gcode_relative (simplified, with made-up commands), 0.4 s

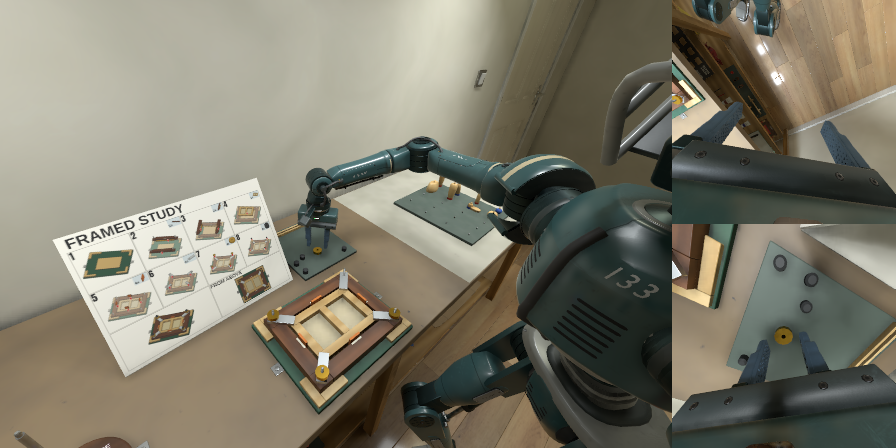R 483 -428 853, -1 -1 -100, 99 -17 -1, 42. L 348 290 1056, 0 0 -100, 0 100 0, 110. Base. Camera 482 296 1432, -6 -82 -57, -100 3 6

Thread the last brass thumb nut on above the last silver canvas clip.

T1 G91 G1 X-1.5 Y-0.2 Z-12.5 A0.0 B0.0 C-0.7 S41.8
